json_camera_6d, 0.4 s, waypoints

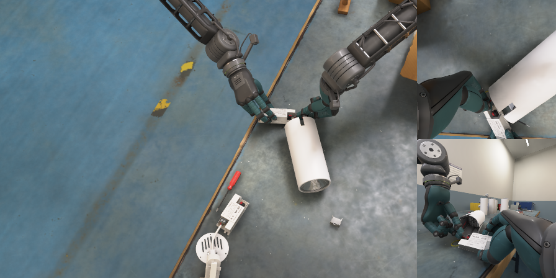R 163 -70 1549, 64 68 36, -10 54 -84, 34, tips 16 23 124, 24 72 126, 7 71 125, -10 43 56. L 246 -62 1532, -72 30 63, -70 -28 -66, 0, tips 15 -42 125, 17 -53 126, 7 -44 68, -10 -41 61. Base. Camera 1352, -8 -49 -87
{"right": {"position": [0.163, -0.070, 1.549], "rotation": [0.759, -0.501, -0.416, -0.100, 0.541, -0.835], "gripper": 0.034, "thumb": [0.016, 0.023, 0.124], "index": [0.024, 0.072, 0.126], "middle": [0.007, 0.071, 0.125], "ring": [-0.010, 0.043, 0.056]}, "left": {"position": [0.246, -0.062, 1.532], "rotation": [0.020, 0.912, -0.409, -0.697, -0.281, -0.660], "gripper": 0.000, "thumb": [0.015, -0.042, 0.125], "index": [0.017, -0.053, 0.126], "middle": [0.007, -0.044, 0.068], "ring": [-0.010, -0.041, 0.061]}, "base": [0.000, 0.000, 0.000]}

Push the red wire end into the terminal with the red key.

{"right": {"position": [0.164, -0.070, 1.552], "rotation": [0.761, -0.500, -0.413, -0.099, 0.541, -0.835], "gripper": 0.019, "thumb": [0.018, 0.051, 0.115], "index": [0.022, 0.056, 0.122], "middle": [0.006, 0.056, 0.119], "ring": [-0.010, 0.043, 0.056]}, "left": {"position": [0.246, -0.061, 1.533], "rotation": [0.020, 0.912, -0.409, -0.697, -0.281, -0.660], "gripper": 0.000, "thumb": [0.016, -0.048, 0.124], "index": [0.018, -0.045, 0.124], "middle": [0.007, -0.044, 0.068], "ring": [-0.010, -0.042, 0.061]}, "base": [0.000, 0.000, 0.000]}
